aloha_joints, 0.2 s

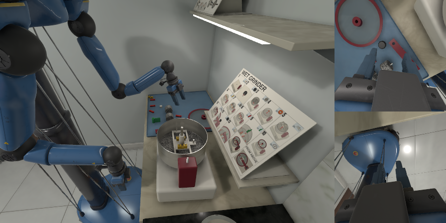R joints 0 -36 115 0 -80 0, 204 -216 38, -1 0 -100, 0 -100 0, 26. L joints 0 9 111 7 -102 -44, 538 188 236, 31 -12 -94, -71 -69 -15, 57. Torso joints 786. Base. Camera 409 -620 758, 4 80 -59, 100 -8 -4
[-0.004, 0.161, 1.938, 0.118, -1.777, -0.771, 0.61, 0.005, -0.621, 2.016, -0.001, -1.400, -0.004, 0.27, 0.786, 0.000, 0.000, 0.000]

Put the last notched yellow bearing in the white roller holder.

[0.108, 0.121, 1.923, 0.086, -1.716, -0.638, 0.61, 0.006, -0.621, 2.015, -0.001, -1.400, -0.005, 0.27, 0.786, 0.000, 0.000, 0.000]
